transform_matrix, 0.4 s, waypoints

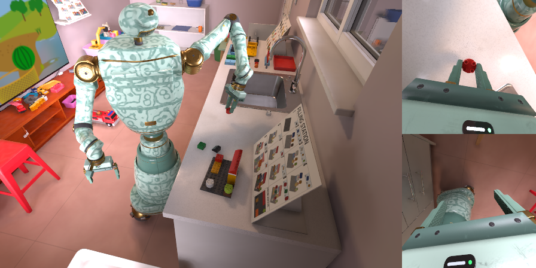R 362 -242 335, 0 0 -100, 0 -100 0, 110. L 154 429 504, 8 -29 -95, -97 -26 0, 30. Base. Camera 1136 42 1196, -75 17 -64, 22 98 1
right matrix: 1.000 0.000 0.000 0.362 0.000 -1.000 0.000 -0.242 0.000 0.000 -1.000 0.335; gripper: 0.110
left matrix: 0.243 -0.967 0.079 0.154 -0.923 -0.256 -0.288 0.429 0.299 -0.003 -0.954 0.504; gripper: 0.030
base: 0.000 0.000 0.000

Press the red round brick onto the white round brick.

right matrix: 1.000 0.000 0.000 0.362 0.000 -1.000 0.001 -0.241 0.000 -0.001 -1.000 0.335
left matrix: -0.033 -0.999 -0.002 0.303 -0.958 0.032 -0.284 0.353 0.284 -0.007 -0.959 0.508; gripper: 0.000
